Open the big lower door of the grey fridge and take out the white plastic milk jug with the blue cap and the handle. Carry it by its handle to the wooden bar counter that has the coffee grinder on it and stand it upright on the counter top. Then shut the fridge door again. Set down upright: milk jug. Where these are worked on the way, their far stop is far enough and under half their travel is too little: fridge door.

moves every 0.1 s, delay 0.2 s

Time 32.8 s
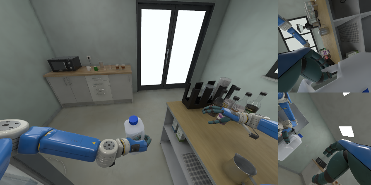C532 R602601353425560528444420521072t515503624i521591625m504590625e627564269 L503619331521550584403500525014t515468624i521439625m505439625e389564291 E494532

B515502413
B515502412
B515503413
B515503415
B514503417
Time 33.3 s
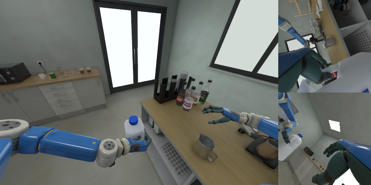C532 R602601353425560528444420521072t515503624i521591625m504590625e628564265 L503619330521550584403500525014t515468624i521439625m505439625e391564295 E494532

B514503419
B513503423
B513502428
B512502433
B511502438
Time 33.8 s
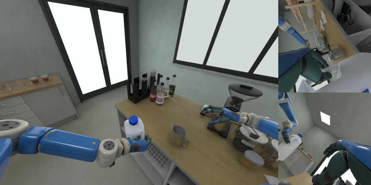C532 R601601353425560528444420521072t515503624i521591625m504590625e627564268 L503619330521550584403500525014t515468624i521439625m505439625e389564291 E494532

B510502443
B509502449
B507502456
B506502463
B505501470
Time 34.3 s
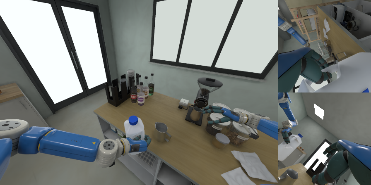C532 R601602353425560528444420521072t515503624i521591625m504590625e627564267 L502619330521550584403500525014t515468624i521439625m505439625e389564292 E494532

B504501478
B502500486
B501500493
hold
hold
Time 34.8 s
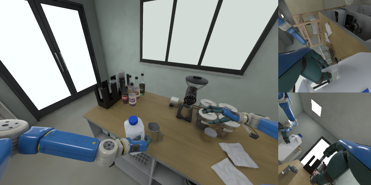C532 R601602353425560528444420521072t515503624i521591625m504590625e628564265 L502619330521550584403500525014t515468624i521439625m505439625e390564294 E494532

hold
L494498509
L490499521501498501500
L484499535501497501500
L480500544501497501500
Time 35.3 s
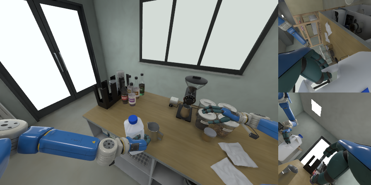C532 R601601353425560528444420521072t515503624i521591625m504590625e628564266 L501619333521550584403500525014t515468624i521439625m505439625e390564295 E494532

L478500550501497501500i499525489
L477500551501496502500
L477499552500496502500
L477499552501496501500
L477500551501496501500
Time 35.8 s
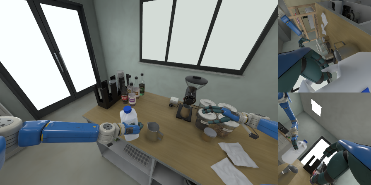C532 R601601353425560528444420521072t515503624i521591625m504590625e628564266 L492620357515550585402498519014t515468624i521439625m505439625e389561294 E494532

L477501550501496501500
L480503545501496502500
L483507538
L488513526500498501500
L491519516
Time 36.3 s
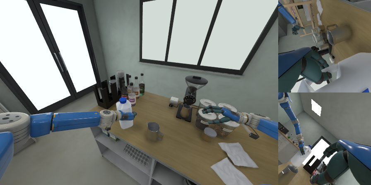C532 R601601353425560528444420521072t515503624i521591625m504590625e628564265 L481622382509550586401497512014t515468624i521439625m505439625e393559297 E494532

L494523509
L496524505
L497519503
L498514500
L499509499
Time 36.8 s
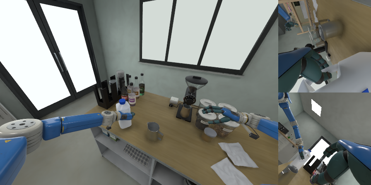C532 R601601353425560528444420521072t515503624i521591625m504590625e628564265 L478633390508550586401497511014t515468624i521439625m505439625e398568299 E494532

L499508498
L499508498
L499507498
L499504498
L499500498
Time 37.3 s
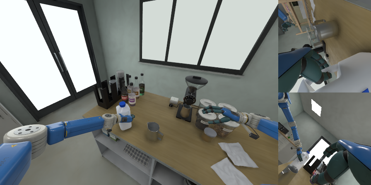C532 R601601353425560528444420521072t515503624i521591625m504590625e628564265 L477640391508550586401497511014t515468624i521439625m505439625e400576298 E494532

hold
hold
hold
L499499499t499481493i500513495m500506497
Lt501500500i500501500m500501500
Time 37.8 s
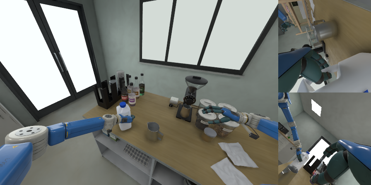C532 R601601353425560528444420521072t515503624i521591625m504590625e628564265 L477640391508550586401497511014t514468624i521439625m505439625e400576298 E494532

Lt500502500i500498500m500498500
Lt500503500i500495500m500495500
Lt500508499i500490500m500489500
Lt500508499i500490500m500491500
Lt501506500i500495500m500495500
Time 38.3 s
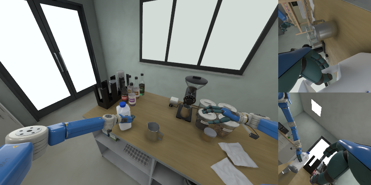C532 R601601353425560528444420521072t515503624i521591625m504590625e628564266 L477640391508550586401497511024t514473624i521434625m505434625e400576298 E494532

Lt500501500
hold
Lt500499500
hold
hold
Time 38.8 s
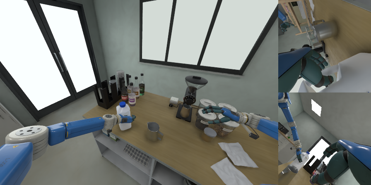C532 R601601353425560528444420521072t515503624i521591625m504590625e628564266 L477640391508550586401496511034t515478624i521429625m504429625e400576298 E494532

hold
hold
L499498495
L498496490
L498494486
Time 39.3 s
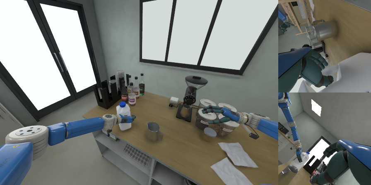C532 R601601353425560528444420521072t515503624i521591625m504590625e628564266 L477640390508550586401496511034t515478624i521429625m504429625e400576298 E494532

L498494485
L498494484
L498494484
L498491479
L498489472
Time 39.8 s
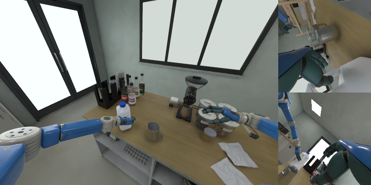C532 R601601353425560528444420521072t515503624i521591625m504590625e628564266 L477638384508550586401496511034t515478624i521429625m504429625e396575296 E494532

L498488465500500499500
L500487462e482492487
L503487458499499497500e484494487
L508486453498498496500e485497486
L513488448496497494500
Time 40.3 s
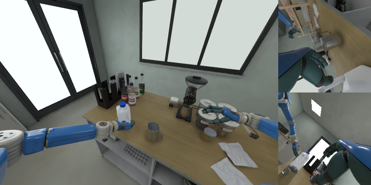C532 R601601353425560528444420521072t515503624i521591625m504590625e628564266 L477633369508550586401497511034t515478624i521429625m504429625e388572290 E494532

L515487445496496493500
L515487445496496493500
L514487447496496493500
L513489454497497494500
L510492464497498495500e499510493
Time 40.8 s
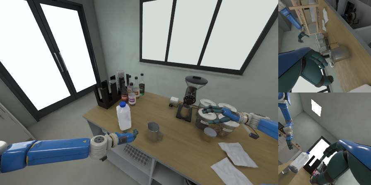C532 R601601353425560528444420521072t515503624i521591625m504590625e628564266 L484627343508555583400508504034t515478624i521429625m504429625e381574282 E494532

L506494478
hold
L500499498500500499500
L499499499
hold
